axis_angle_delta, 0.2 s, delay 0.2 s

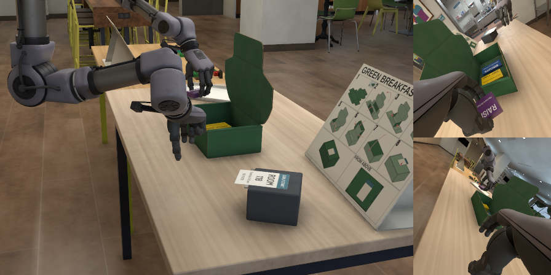R 324 -132 905, 2 17 -98, 8 98 17, 62, tips 15 8 125, 24 85 126, 5 85 126, -11 40 66, -27 37 59. L 258 359 908, 0 1 -100, -77 63 0, 40, tips 15 -18 125, 23 -73 126, 5 -73 125, -12 -43 55, -28 -40 51. Base. Camera 581 -1209 1345, -17 92 -35, 98 19 1

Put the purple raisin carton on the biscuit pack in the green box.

right position: 0.0 0.0 0.0; gripper: 6.2; thumb: 0.1 0.0 0.0; index: 0.0 0.0 0.0; middle: 0.0 0.0 0.0; ring: 0.0 0.0 0.0; little: 0.0 0.0 0.0
left position: 3.6 -9.0 2.9; rotation: -0.19 0.10 0.98 1.8; gripper: 2.5; thumb: 0.1 -1.3 -0.2; index: -0.1 0.7 -0.1; middle: 0.0 0.7 -0.2; ring: 0.0 0.0 0.0; little: 0.0 0.0 0.0
base: 0.0 0.0 0.0
